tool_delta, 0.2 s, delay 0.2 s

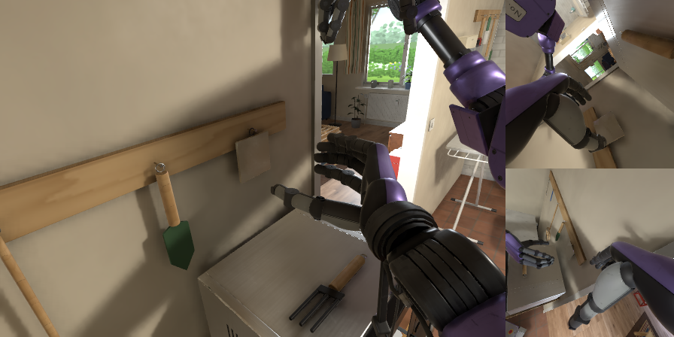R 296 -1 776, 0 100 0, -100 0 2, 168, tips 26 -19 216, 37 182 218, 7 183 219, -22 184 213, -49 181 180. L 90 284 547, -70 0 71, -71 0 -70, 125, tips 26 -6 218, 37 -158 220, 7 -157 219, -22 -158 213, -48 -161 189. Camera 501, -4 42 91, 100 9 0

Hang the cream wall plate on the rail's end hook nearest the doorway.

done
